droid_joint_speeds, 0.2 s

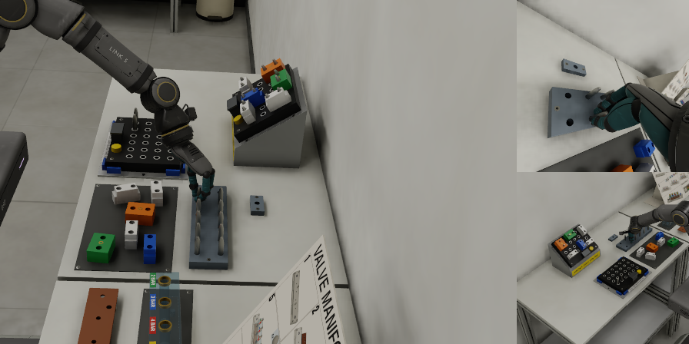R joints -16 33 -16 98 -39 31 81, 570 -39 41, 0 0 -100, 71 -71 0, 3, tips 12 30 105, 18 47 106, 3 44 105. Torso joints 525. Base. Camera 568 -1222 880, 8 83 -55, 100 -5 8

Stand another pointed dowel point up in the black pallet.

[0.02, -0.08, 0.03, -0.01, 0.03, 0.08, -0.07, 1.00, 0.000, 0.000, 0.000, 0.000, 0.000, 0.000, 0.000, 0.000, 0.000, 0.000, 0.000, 0.000, 0.00]
